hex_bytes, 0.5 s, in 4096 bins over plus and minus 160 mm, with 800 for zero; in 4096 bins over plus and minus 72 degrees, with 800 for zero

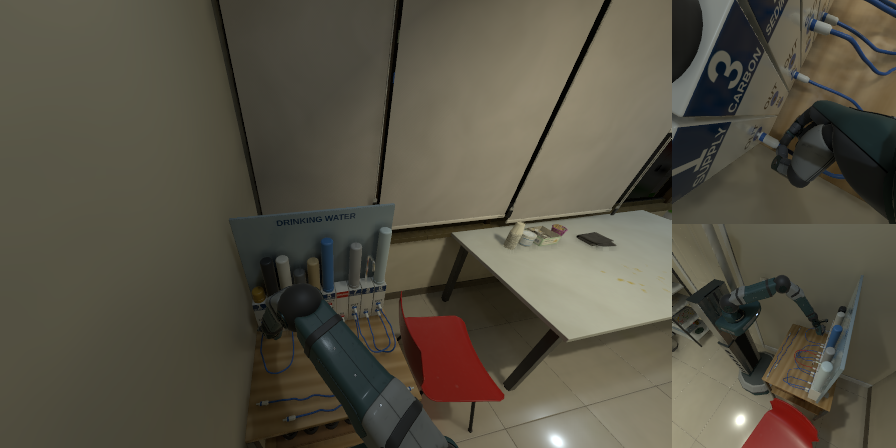R -311 890 551, -80 53 27, 59 79 17, 0, tips 18 38 106, 19 53 108, 7 45 62. Camera 1775, 0 54 84, 100 0 0

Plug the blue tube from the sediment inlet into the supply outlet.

8977C98647F97FB806FFF800800800800800800800800800
